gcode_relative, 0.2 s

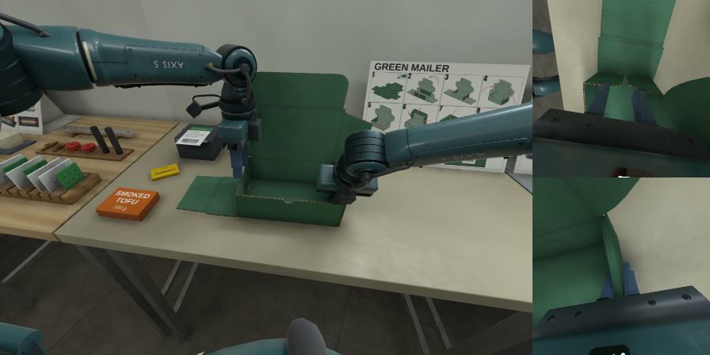R 517 -97 24, 50 1 -87, 1 -100 0, 9. L 495 129 99, -5 1 -100, 100 -6 -5, 40. Base. Head 9 38. Camera 112 12 381, 78 12 -62, 15 -99 0

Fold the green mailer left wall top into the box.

T1 G91 G1 X0.0 Y0.0 Z0.0 A0.0 B0.0 C0.0 S7.0
T2 G91 G1 X-3.2 Y20.3 Z8.4 A-0.3 B-0.7 C-11.3 S0.0
